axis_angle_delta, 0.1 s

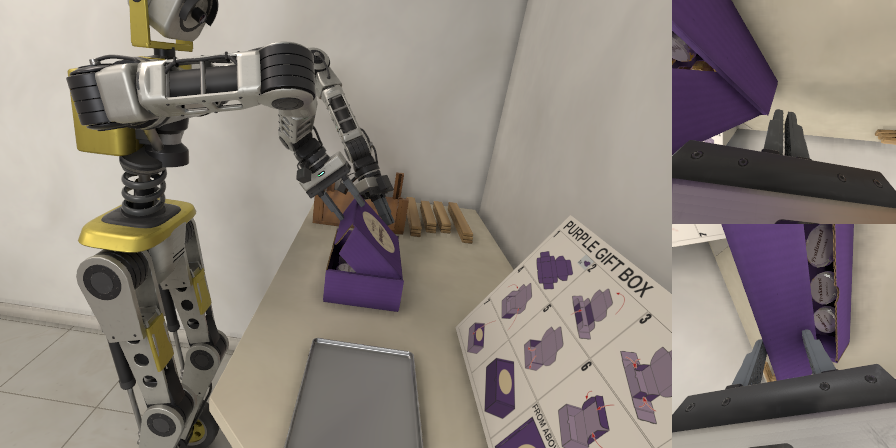R 451 43 1004, 66 2 -75, -75 -1 -66, 48. L 551 176 938, 50 -37 -78, 52 85 -7, 5. Base. Camera 487 -885 1311, -7 93 -35, 99 11 10

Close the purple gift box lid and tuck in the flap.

right position: 0.1 0.0 -0.1; rotation: -0.58 -0.81 0.12 0.1; gripper: 4.8
left position: 1.0 -0.4 -0.2; rotation: -0.22 0.79 -0.58 1.7; gripper: 0.7
base: 0.0 0.0 0.0
